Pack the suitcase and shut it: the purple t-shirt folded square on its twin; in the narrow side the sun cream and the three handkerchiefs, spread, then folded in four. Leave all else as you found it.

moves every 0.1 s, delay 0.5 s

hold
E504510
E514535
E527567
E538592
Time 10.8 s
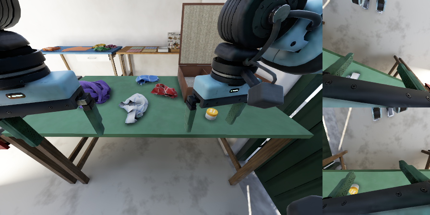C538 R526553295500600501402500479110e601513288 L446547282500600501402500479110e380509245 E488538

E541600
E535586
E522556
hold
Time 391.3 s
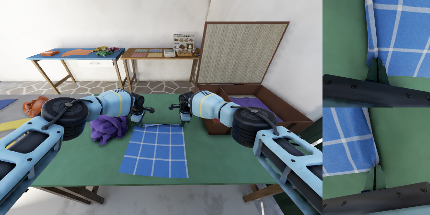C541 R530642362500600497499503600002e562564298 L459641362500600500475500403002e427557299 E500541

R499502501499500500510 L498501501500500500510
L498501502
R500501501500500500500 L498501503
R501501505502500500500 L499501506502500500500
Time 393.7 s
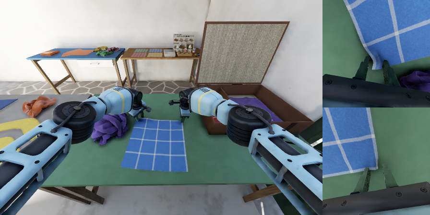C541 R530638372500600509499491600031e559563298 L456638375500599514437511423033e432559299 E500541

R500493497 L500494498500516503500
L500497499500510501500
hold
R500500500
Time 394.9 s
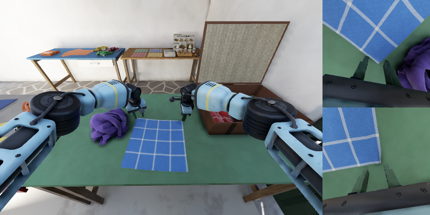C541 R531629368500600509499491600038e568556299 L455629373500599514406505466040e424552299 E500541

R499500489498501500500 L496500489498519501500
R499500488498501500500 L496500488498519501503
R499501488498501500500 L496500488498518501500
R499501488499502500500 L496499488498518501500
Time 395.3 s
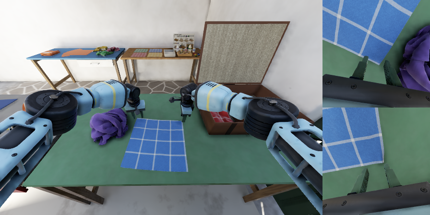C541 R530629366500600507501493600041e569556298 L454629370501599511400503491040e422551299 E500541

R498501487499502500500 L496500488498518501500e491494498
R498501487498501500503 L496500487498519502500
R498501487498501500500e505495499 L497499487498519502500
R498501487498501500500 L497500487498518501500
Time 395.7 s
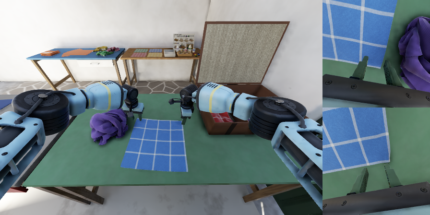C541 R529629361500600505502495600041e573555298 L453629365502600507402501519040e416550298 E500541

R499501488 L497500488498518501500
R499502488499501500500 L497501488498518501500
R499502488499501500500 L498501489499518501500
R499502487 L498501488500519500500
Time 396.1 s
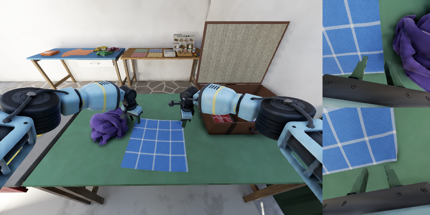C541 R529630356500600503504497600044e577554297 L451629360502600504411500545043e412548297 E500541

R499504486 L498503487500519500500
R499505485 L499505486500518500500e492497497
R499507484 L499507485500518500500e492497497
R499507484 L498507486500518500500e491500497
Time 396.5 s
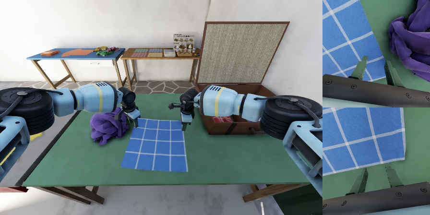C541 R528631350500600501506499600044e579553297 L450629354500600501427500568043e409547296 E500541

R498509485 L498509486499519500500e491503497
R498508487 L498509487500519500500e492503497
R499509488 L499509489500518500500e494503497
R500509490 L499509491500518499500e496503498
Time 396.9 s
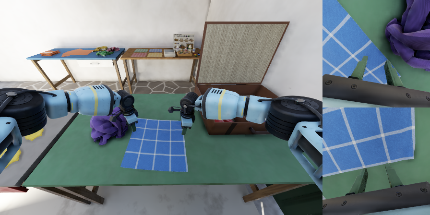C541 R528632344500600500506500600044e583553296 L450631349500600500449500586043e404547295 E500541

R500511492 L500511493500519500500
R499510495 L500511496500517500500
R500511498 L500512498500510500500
R500511500 L499512500500503500500
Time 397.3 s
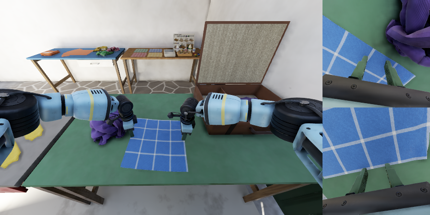C541 R527636337500600500506500600044e585554295 L449634342500600500476500597043e401547293 E500541

R500512500 L500512500
R500510500 L501511500
R500506500 L500506500500500500500
hold
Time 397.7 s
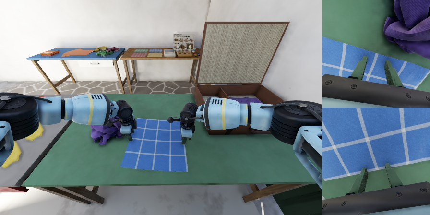C541 R527640334500600500506500600044e586556294 L449639340500600500503500600043e400549293 E500541

hold
R500505500499500500492 L500505499499500500494
hold
R501505499499500500490
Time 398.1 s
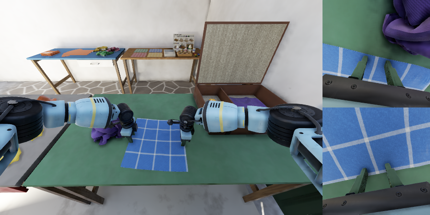C541 R527644334500600501506499600044e585558295 L449643340500600501506499600043e400552293 E500541

R501505499
R501505499499500500503 L499505499499500500493
hold
hold
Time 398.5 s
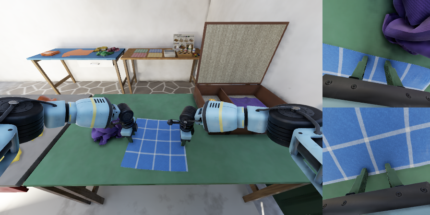C541 R527644335500600501506499600044e585559295 L449643340500600501506499600042e401552294 E500541

hold
R501505500500500500493 L499505499499499500493
hold
R501505500499500500500
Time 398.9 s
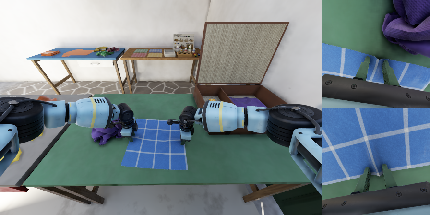C541 R527644335500600501506499600030e585558295 L449643340500600501506499600032e401552294 E500541

hold
R501505500499500500493 L499505499499500500494
hold
hold
hold
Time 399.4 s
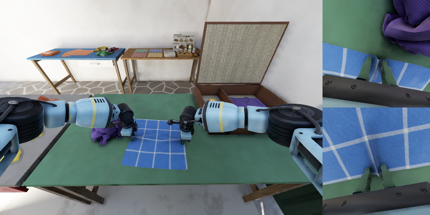C541 R526644334500600501506499600025e585558295 L449643340500600501506499600024e400552294 E500541

R501505499500500500493 L499505499500500500493
hold
L499505499499499500500
hold
R501505499499500500497 L499505500499500500496
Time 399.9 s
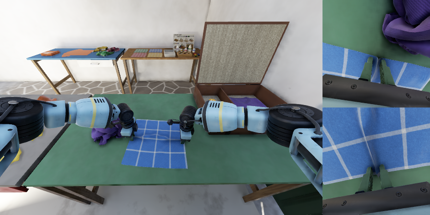C541 R527644335500600500506500600018e585559295 L449643340500600500507500600019e400552294 E500541

R501505499499500500504
hold
R501505499499500500490
L499505499500499500495
